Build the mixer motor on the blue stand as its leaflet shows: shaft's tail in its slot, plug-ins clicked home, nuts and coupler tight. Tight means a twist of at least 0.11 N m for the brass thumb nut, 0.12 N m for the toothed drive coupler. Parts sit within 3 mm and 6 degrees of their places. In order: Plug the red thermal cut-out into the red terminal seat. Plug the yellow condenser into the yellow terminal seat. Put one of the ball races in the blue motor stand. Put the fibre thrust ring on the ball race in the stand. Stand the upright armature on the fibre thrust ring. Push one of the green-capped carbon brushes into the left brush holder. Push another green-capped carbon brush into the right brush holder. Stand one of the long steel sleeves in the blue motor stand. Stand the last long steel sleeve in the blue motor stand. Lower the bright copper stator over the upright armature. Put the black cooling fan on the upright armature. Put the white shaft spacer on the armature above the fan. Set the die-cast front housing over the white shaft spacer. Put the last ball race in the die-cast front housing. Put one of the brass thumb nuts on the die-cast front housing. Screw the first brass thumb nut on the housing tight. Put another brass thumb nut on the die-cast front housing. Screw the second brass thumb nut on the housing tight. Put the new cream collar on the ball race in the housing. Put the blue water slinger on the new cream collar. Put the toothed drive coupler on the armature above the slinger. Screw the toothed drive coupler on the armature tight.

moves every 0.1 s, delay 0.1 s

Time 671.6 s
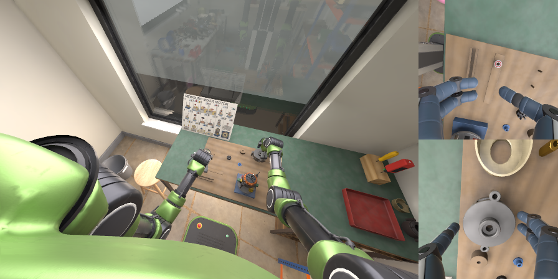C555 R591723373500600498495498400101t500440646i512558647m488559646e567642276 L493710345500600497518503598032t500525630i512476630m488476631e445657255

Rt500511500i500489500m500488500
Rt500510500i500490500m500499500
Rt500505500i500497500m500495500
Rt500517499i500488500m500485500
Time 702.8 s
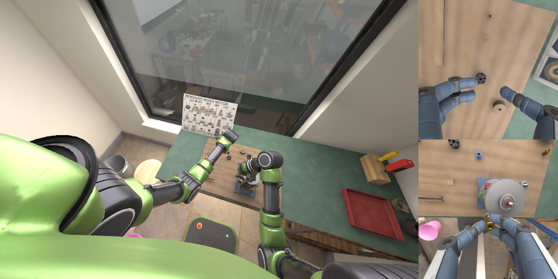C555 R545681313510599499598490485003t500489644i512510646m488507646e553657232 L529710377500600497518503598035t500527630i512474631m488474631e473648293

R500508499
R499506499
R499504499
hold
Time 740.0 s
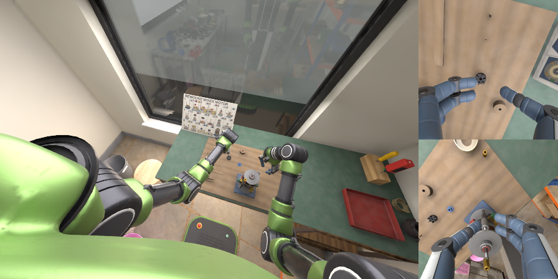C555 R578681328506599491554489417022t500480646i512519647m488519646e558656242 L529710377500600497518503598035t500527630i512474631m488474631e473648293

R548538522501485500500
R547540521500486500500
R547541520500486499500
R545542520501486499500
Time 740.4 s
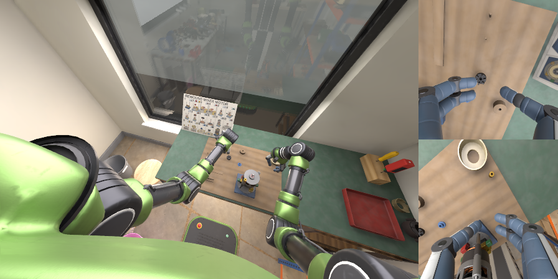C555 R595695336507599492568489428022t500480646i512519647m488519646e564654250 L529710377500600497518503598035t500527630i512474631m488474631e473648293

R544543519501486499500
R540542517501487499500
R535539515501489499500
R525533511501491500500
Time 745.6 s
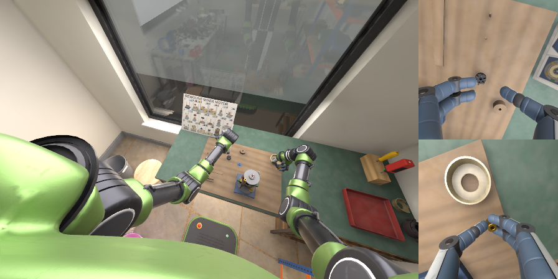C555 R613716344509599495585490448002t500492644i512508645m488513646e578645266 L529710377500600497518503598035t500527630i512474631m488474631e472648292

R462451483500494500500
R458454481499494500500
R455456481499494500500
R454459480499495500500
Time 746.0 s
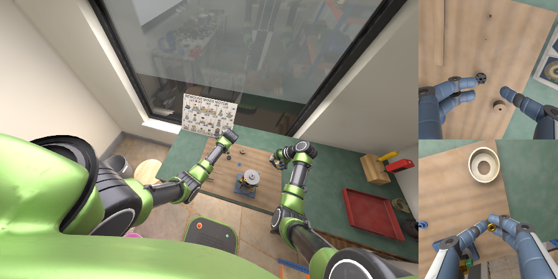C555 R601700339510599496588489454002t500491644i512508645m488512646e570650258 L529710377500600497518503598035t500527630i512474631m488474631e473648292

R452461479500495500500
R451464478499495501500
R450466477499495501500
R452471478499495501500
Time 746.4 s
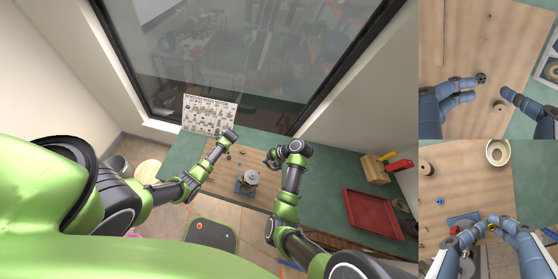C555 R585687332510599496591489459002t500491644i512508645m488512646e563654251 L529710377500600497518503598035t500527630i512474631m488474631e473648293

R455477480500496500500
R464488484500497500500
R473497488499497501500
R485501493499498501500
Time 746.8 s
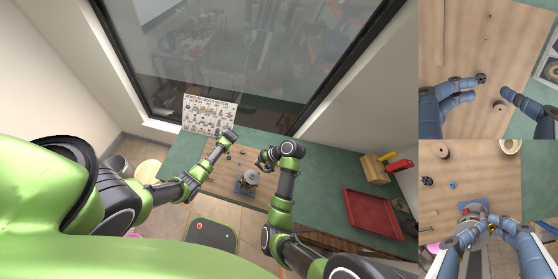C555 R571680326511599497592489463002t500491644i512508645m488512646e559655245 L529710377500600497518503598035t500527630i512474631m488474631e473648293

hold
Ri500494497
R499499499
hold
hold
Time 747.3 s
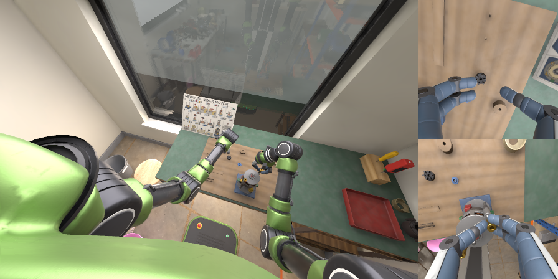C555 R568680325510599496593489465002t500491644i512508645m488512646e557656244 L529710377500600497518503598035t500527630i512474631m488474631e473648293

R498504500
R498509500499500499500
R498511500
R499509500500500499500
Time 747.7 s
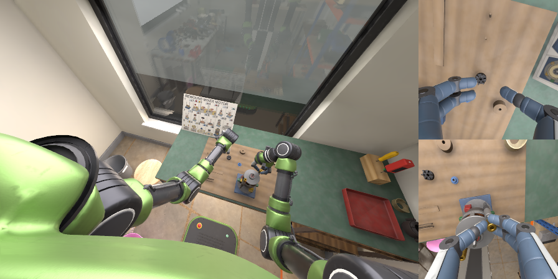C555 R568682325510599495593489465002t500491644i512508645m488512646e557656244 L529710377500600497518503598035t500527630i512474631m488474631e473648293

R499506499
R499505499
hold
hold
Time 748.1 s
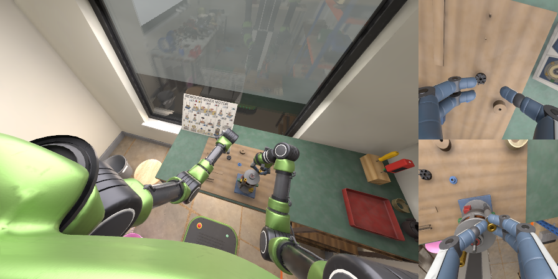C555 R567685325511599495593488465002t500491644i512508645m488512646e557656243 L529710377500600497518503598035t500527630i512474631m488474631e473648293

hold
R499500499500510500500
R500500500500521500500
R500500501500533500500
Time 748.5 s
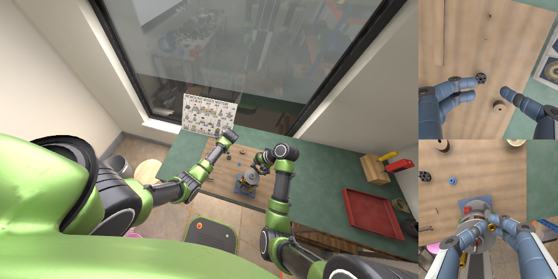C555 R567685325511599495591488459002t500491644i512508645m488512646e557656242 L529710377500600497518503598035t500527630i512474631m488474631e473648293

R501500501500540500500
R501500501501545500500i500494498m500485493
R502500500501547500500
R502500500501547500500
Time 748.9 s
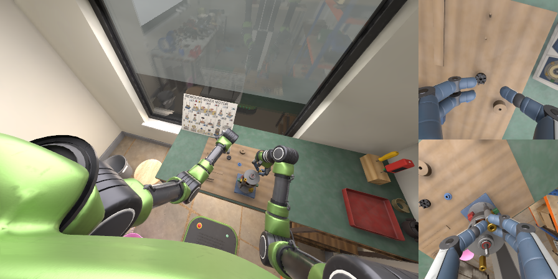C555 R568685326507599490562488422002t500492644i512508645m488512646e556656239 L529710377500600497518503598035t500527630i512474631m488474631e473648293

R502500500501545500500
R501500499501541500500
R501500499500534499500
R500500499500522499500
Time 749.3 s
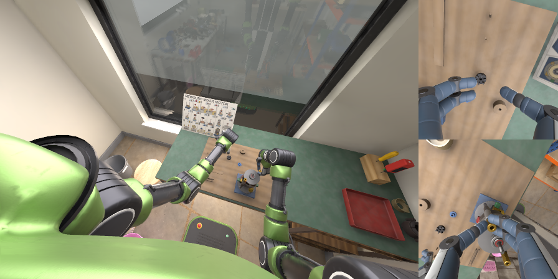C555 R569685326501599488514489402002t500491644i512508645m488512646e555657236 L529710377500600497518503598035t500527630i512474631m488474631e473648293

hold
hold
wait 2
Rt500506498i500497499m500492497
Rt500499500i500499500m500499500
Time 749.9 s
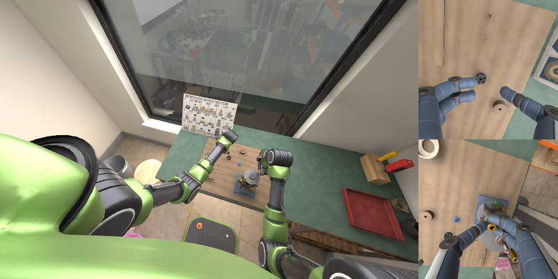C555 R569685326500599488501488401003t500491645i512508646m488513646e554657235 L529710377500600497518503598035t500527630i512474631m488474631e473648293

Rt500499500i500502500m500501500
Rt500498500i500503500m500502500
Rt500497500i500504500m500503500
Rt500490500i500510501m500508500
R499499499t500486500i500517501m500515500
Ri500519501m500515500
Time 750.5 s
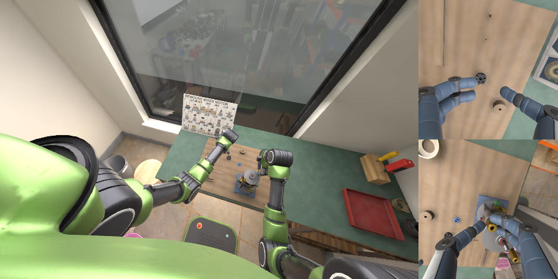C555 R569685326500599488501488401016t500484645i512514646m488519646e554657235 L529710377500600497518503598035t500527630i512474631m488474631e473648293

Ri500511500m500506500
Ri500502500m500498500
hold
hold
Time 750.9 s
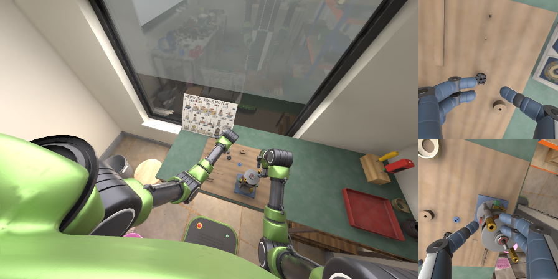C555 R569685326500599488501488401035t500475645i512527646m488527646e555657235 L529710377500600497518503598035t500527630i512474631m488474631e473648293

Rt500499500
hold
R501499499500493500500
R503498498501480500500
R505497498501469500500
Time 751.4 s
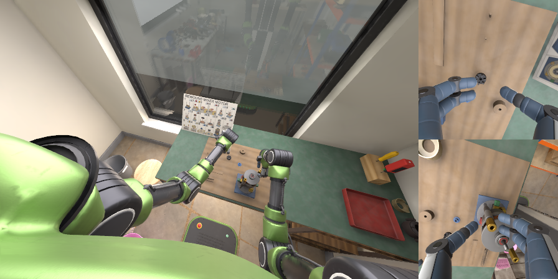C555 R569685326500599488502488401034t500474645i512526646m488525646e555657235 L529710377500600497518503598035t500527630i512474631m488474631e473648293

R507496498501463500500
R501497495501461500500
R489498489501460500500
R485499480501460500500
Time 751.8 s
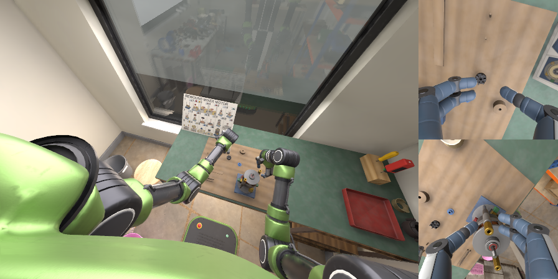C555 R571684325505599490541489409035t500474645i512526646m488525646e555657236 L529710377500600497518503598035t500527630i512474631m488474631e473648293

R495499473500460500500
R508499478500460500500
R516499491499460501500
R513500503499476501500
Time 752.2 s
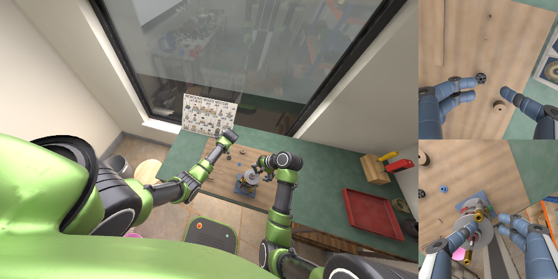C555 R569684318509599494578489439035t500474645i512526646m488525646e555657233 L529710377500600497518503598035t500527630i512474631m488474631e473648293

R503500509499505500500
R496500508500531500500
R495499508501545499500t500500501
R499498508501550499500 L499499499
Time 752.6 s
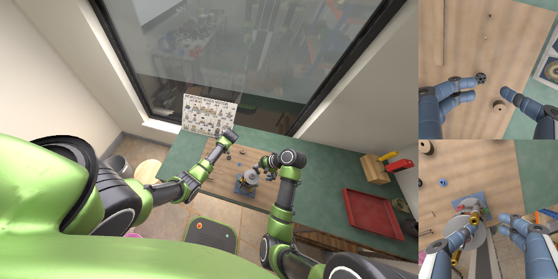C555 R571684319509599493583489445035t500474645i512526646m488525646e556657236 L529710377500600497518503598035t500527630i512474631m488474631e473648293

R505499505501552500500
R507500499501552500500t500504499
R506500490501552500500
R507500490501536499500t500506499
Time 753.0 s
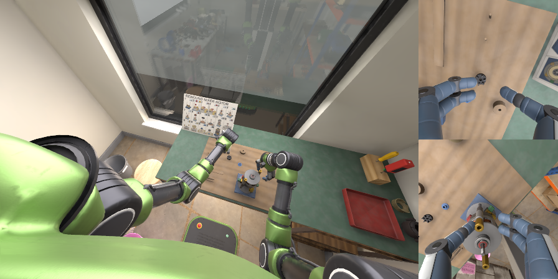C555 R572684321504599490538489408039t500470647i512526646m488525646e555657232 L529710377500600497518503598035t500527630i512474631m488474631e473648293

R511499496501507499500t500507499
R508499508501480499500t500508498
R497499519500466500500
R484499517500461500500t500499500
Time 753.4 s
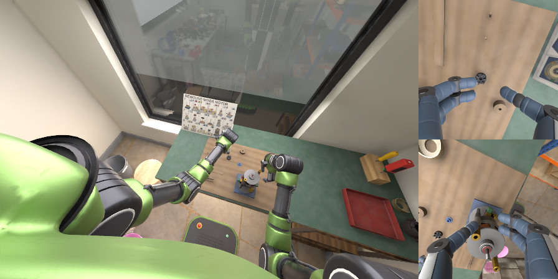C555 R574684320502599490520490402033t500476645i512526646m488525646e554657231 L529709377500600497518503598035t500527630i512474631m488474631e473648293

R475499504500460500500
R479499487500460500500t500497501
R493499474500460500500
R507499476500460500500
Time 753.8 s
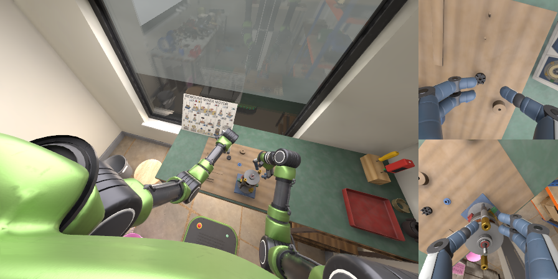C555 R568684322507599492562489422033t500475645i512526646m488525646e555657234 L529710377500600497518503598035t500527630i512474631m488474631e473648292

R516499490500460501500
R513500503500477501500
R504500509500506501500
R496500509500531500500
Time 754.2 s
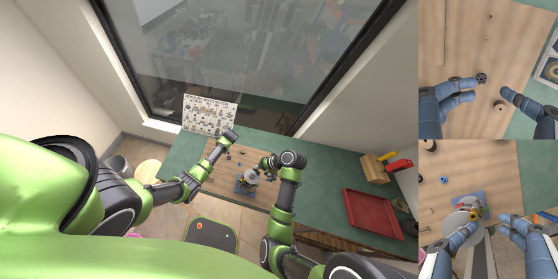C555 R572684319510599496589490456034t500474646i512526646m488525646e556657237 L529709377500600497518503598035t500527630i512474631m488474631e473648293

R494499508500545500500
R499499507501550499500
R505499504501552499500
R507500498501552499500
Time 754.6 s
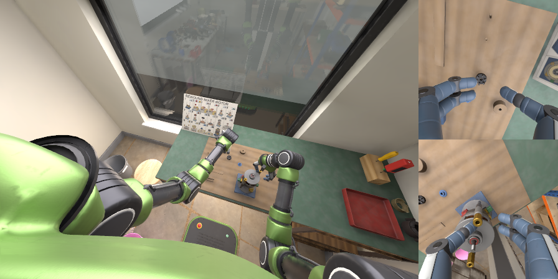C555 R571684321506599491563489423037t500472646i512526646m488525646e556657235 L529709377500600497518503598035t500527630i512474631m488474631e474648293

R506500491501552500500t500505499
R508500491501536500500t500506499
R512499497501507499500t500508498
R508499507501480499500
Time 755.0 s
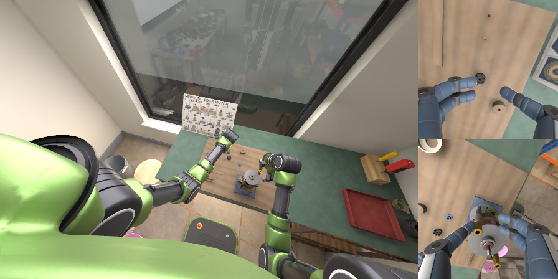C555 R572684319501599489512489401039t500469646i512526646m488525646e554657229 L529710377500600497518503598035t500527630i512474631m488474631e473648292

R496499518500466499500t500505499
R483499516500461500500t500499500
R475499504500460500500t500498501
R480499487500460500500t500497501
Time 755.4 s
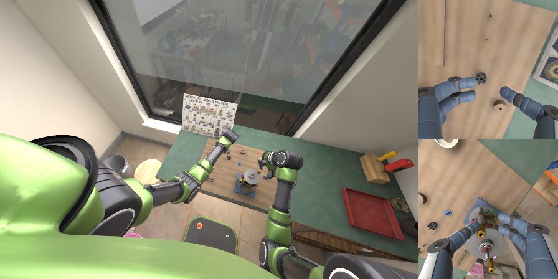C555 R572684324505599490541489409032t500477645i512526646m488525646e555657236 L529710377500600497518503598035t500527630i512474631m488474631e473648293

R494499474500460500500
R508499477500460501500
R516499490500460501500
R513500503500476501500
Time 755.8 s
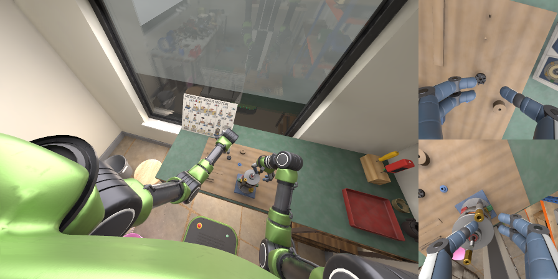C555 R569684318509599494578489439034t500474646i512526646m488525646e555657233 L529710377500600497518503598035t500527630i512474631m488474631e473648293

R503500509500505500500
R496500509499531500500
R494499508500545500500
R499499507501551499500
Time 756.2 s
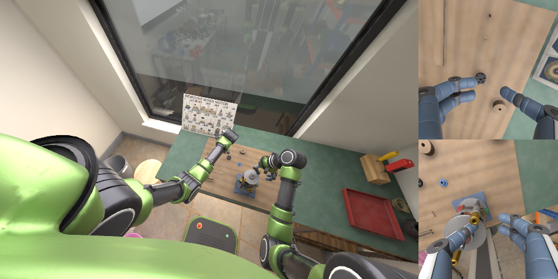C555 R571684319508599494583489445035t500474645i512526646m488525646e556657236 L529710377500600497518503598035t500527630i512474631m488474631e473648293

R504499504501552499500
R507500498501552499500t500503499
R506500491501552500500t500505499
R508500490t500507499
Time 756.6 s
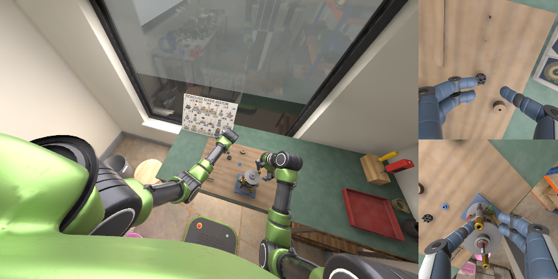C555 R571684321504599490538489408039t500469646i512526646m488525646e555657232 L529710377500600497518503598035t500527630i512474631m488474631e473648293

R512499497501506500500t500508499
R512499502501487499500t500508498
R508499504t500506499
R503499503t500499500
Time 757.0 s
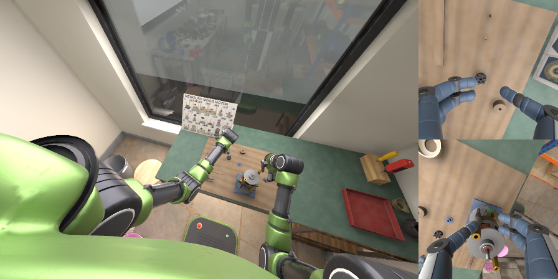C555 R574684320502599490518490402033t500476645i512526646m488525646e554657231 L529709377500600497518503598035t500527630i512474631m488474631e473648293

R501499501500498500500
R500499500t500497501
hold
R498499500500498500500
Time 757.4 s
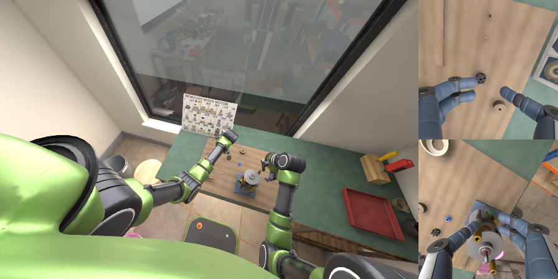C555 R576684321503599490524490403033t500475645i512526646m488525646e555657232 L529710377500600497518503598035t500527630i512474631m488474631e473648293

R491499508500487500500
R484500515500474500500
R477500508500464500500
R475500495500461500500
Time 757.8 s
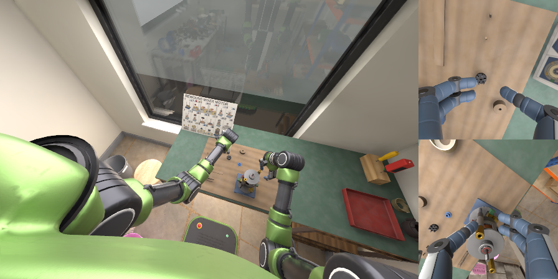C555 R573684323504599490536490407034t500474646i512526646m488525646e555657235 L529710377500600497518503598035t500527630i512474631m488474631e473648293

R486499480500460500500
R501499474500460500500
R513499483500460501500
R516499497500465501500
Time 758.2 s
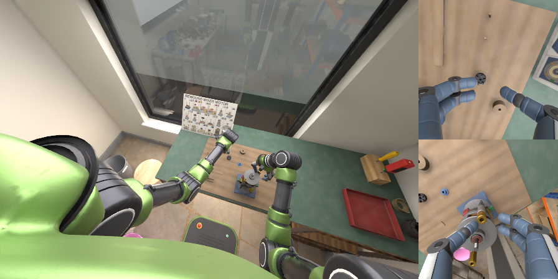C555 R568684319509599493575489435034t500474646i512526646m488525646e555657233 L529710377500600497518503598035t500527630i512474631m488474631e473648292

R508499507500490500500
R499500509499519500500
R494500508500540500500
R496499508501549500500t500499500
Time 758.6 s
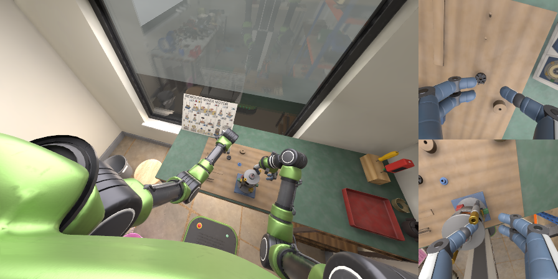C555 R571684319509599494586489450034t500475646i512526646m488525646e556657237 L529710377500600497518503598035t500527630i512474631m488474631e473648293

R502499507501552499500
R507499503501552499500
R508500495501552499500t500504499
R507500489501547500500t500506499
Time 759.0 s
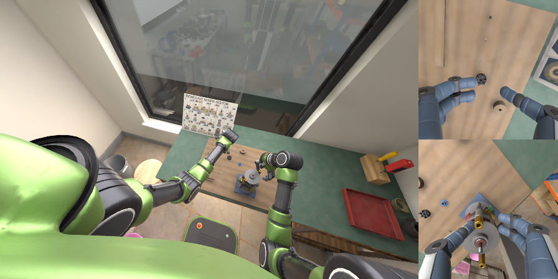C555 R571684321505599490545489411039t500469646i512526646m488525646e556657234 L529710377500600497518503598035t500527630i512474631m488474631e474648293

R509499493501522500500
R511499501501493500500t500507498
R502499513501471499500t500506498
R490499520500463499500t500501500
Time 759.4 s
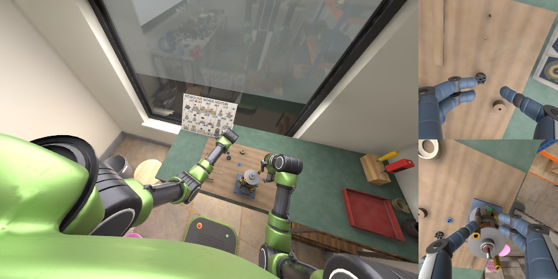C555 R574684320501599490515489402034t500474645i512526646m488525646e554657230 L529709377500600497518503598035t500527630i512474631m488474631e472648293

R478499512500460499500t500498501
R475499496500460500500
R486499480500460501500
R501499473500460501500
